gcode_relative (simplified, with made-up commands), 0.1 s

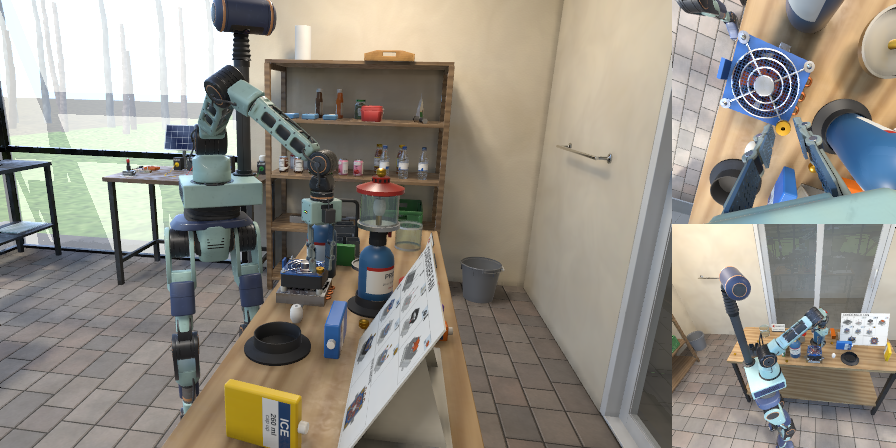R 556 221 124, 0 0 -100, -13 99 0, 35. Base. Camera 1715 -202 573, -90 36 -26, 37 93 3

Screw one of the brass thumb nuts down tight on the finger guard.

G91 G1 X-0.3 Y-0.6 Z-0.1 A0.0 B-0.2 C-7.1 S13.4
